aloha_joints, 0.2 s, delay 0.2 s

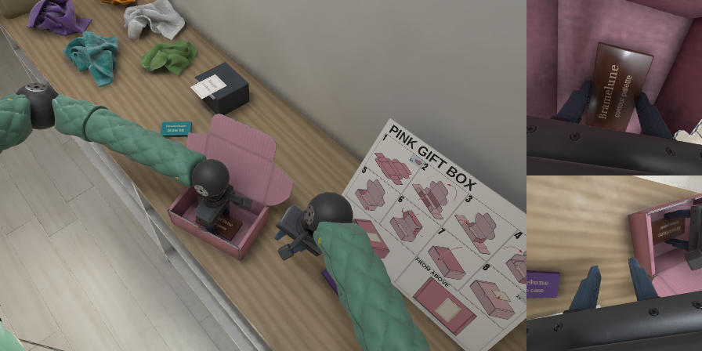R joints 98 61 -112 113 -75 60 -144, 687 -271 147, -5 37 -93, -14 92 38, 40. L joints 66 25 -87 105 -113 89 -2, 671 -51 19, 0 0 -100, -99 -15 0, 61. Torso joints 797. Base. Camera 310 -502 1037, 45 36 -82, 63 -78 0
[1.158, 0.433, -1.510, 1.827, -1.971, 1.551, -0.034, 0.55, 1.706, 1.067, -1.956, 1.978, -1.309, 1.045, -2.509, 0.36, 0.797, 0.000, 0.000, 0.000]

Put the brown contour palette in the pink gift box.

[1.155, 0.433, -1.513, 1.823, -1.973, 1.548, -0.036, 0.67, 1.706, 1.067, -1.956, 1.978, -1.308, 1.045, -2.509, 0.36, 0.797, 0.000, 0.000, 0.000]
